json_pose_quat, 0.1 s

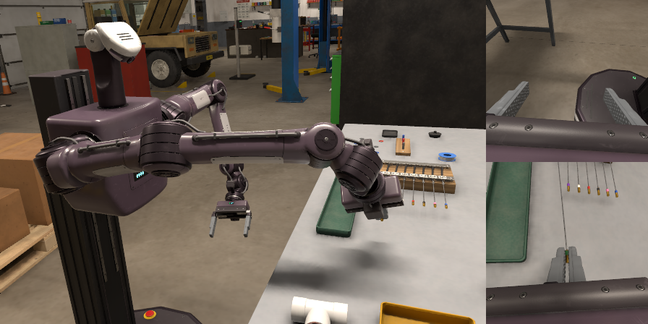R 747 -39 926, 20 65 -73, 96 1 28, 5. L 264 230 654, 15 -87 -47, -99 -12 -10, 110. Camera 755 -873 1343, -34 88 -34, 94 34 -5
{"right": {"position": [0.747, -0.039, 0.926], "rotation": [0.153, -0.618, -0.694, -0.335], "gripper": 0.005}, "left": {"position": [0.264, 0.230, 0.654], "rotation": [0.307, 0.625, -0.588, 0.411], "gripper": 0.110}}

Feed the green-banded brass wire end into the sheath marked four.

{"right": {"position": [0.748, -0.039, 0.932], "rotation": [0.147, -0.619, -0.697, -0.330], "gripper": 0.000}, "left": {"rotation": [0.306, 0.625, -0.589, 0.411]}}
